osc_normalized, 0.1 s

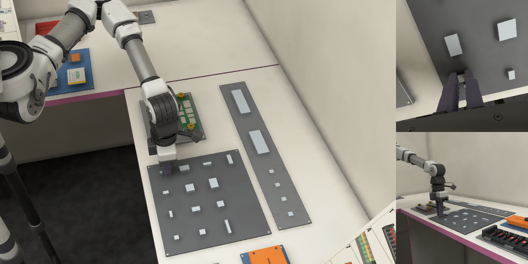R 557 -66 21, -1 0 -100, -13 -99 0, 11. Base. Camera 389 -861 1018, 21 65 -73, 95 -31 0

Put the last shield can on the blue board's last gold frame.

[0.012, 0.053, 0.082, 0.000, -0.002, -0.106, 1.00, 0.000, 0.000, 0.000]
